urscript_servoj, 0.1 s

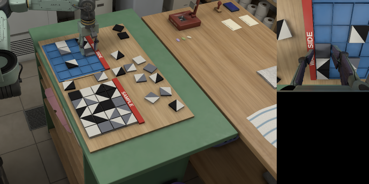R joints -84 108 87 105 -109 -88 -111, 643 237 48, 0 0 -100, -100 1 0, 56. Torso joints 618. Base. Camera 192 -1008 1081, 37 61 -70, 89 -45 8
servoj([-1.4704, 1.8934, 1.5105, 1.8352, -1.8945, -1.5442, -1.9341])
rq_move(135)
set_torso([0.618])
set_base([0.000, 0.000, 0.0000])

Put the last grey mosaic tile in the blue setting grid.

servoj([-1.4380, 1.9113, 1.4954, 1.8083, -1.9160, -1.5627, -1.9676])
